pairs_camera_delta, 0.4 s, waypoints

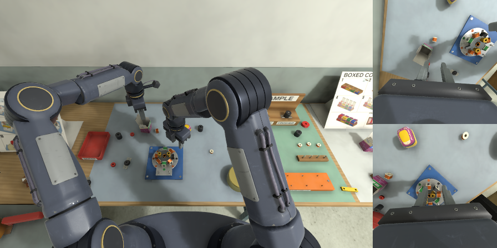R -39 82 785, -1 62 79, 73 54 -42, 35. L -201 -46 816, 0 61 79, 32 75 -58, 31. Base. Head 0 52. Camera 1591, 0 -61 -79

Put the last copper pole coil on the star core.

R: position x=+118 y=+19 z=-16 rotation rx=-0.1 ry=-3.7 rz=-4.5 grip=+42 | L: position x=+52 y=+26 z=+71 rotation rx=-0.4 ry=-0.1 rz=+0.0 | base forward=+0 left=+0 turn_left=+0.0
